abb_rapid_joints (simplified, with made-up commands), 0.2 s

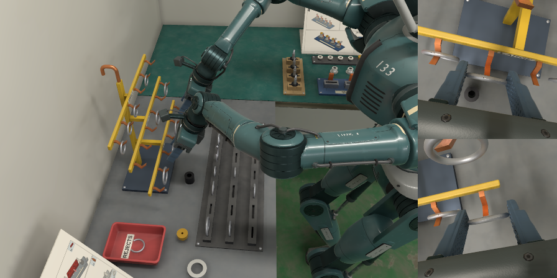R joints 99 32 -120 88 -112 52 -107, 609 -182 122, 50 -3 -87, -8 -100 -1, 51. L joints 91 10 -108 71 -112 59 -112, 622 17 122, 50 -4 -87, -7 -100 1, 51. Torso joints 413. Base. Camera 459 794 969, 5 -70 -72, -100 -4 -4
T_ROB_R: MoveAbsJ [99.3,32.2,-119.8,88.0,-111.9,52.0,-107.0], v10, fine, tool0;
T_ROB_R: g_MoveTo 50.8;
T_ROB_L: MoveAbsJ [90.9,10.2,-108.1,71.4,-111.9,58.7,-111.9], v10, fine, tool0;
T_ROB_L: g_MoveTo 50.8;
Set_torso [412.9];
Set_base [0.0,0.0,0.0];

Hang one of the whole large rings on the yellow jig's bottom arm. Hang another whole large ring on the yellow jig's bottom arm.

T_ROB_R: MoveAbsJ [96.1,30.3,-119.7,82.9,-111.8,49.3,-108.7], v150, fine, tool0;
T_ROB_R: g_MoveTo 44.8;
T_ROB_L: MoveAbsJ [88.0,7.9,-108.6,65.4,-112.1,56.1,-114.4], v150, fine, tool0;
T_ROB_L: g_MoveTo 44.8;
Set_base [-0.1,0.1,0.0];
